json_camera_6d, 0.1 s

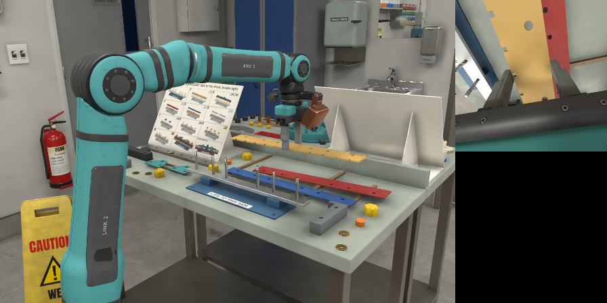R 194 -24 1208, 5 96 28, 67 -24 70, 57. Base. Camera 477, -3 -95 -30
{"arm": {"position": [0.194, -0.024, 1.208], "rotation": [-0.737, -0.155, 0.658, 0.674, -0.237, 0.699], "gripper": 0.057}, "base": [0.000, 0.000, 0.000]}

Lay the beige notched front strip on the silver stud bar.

{"arm": {"position": [0.123, -0.014, 1.177], "rotation": [-0.739, -0.166, 0.653, 0.673, -0.235, 0.701], "gripper": 0.047}, "base": [0.000, 0.000, 0.000]}
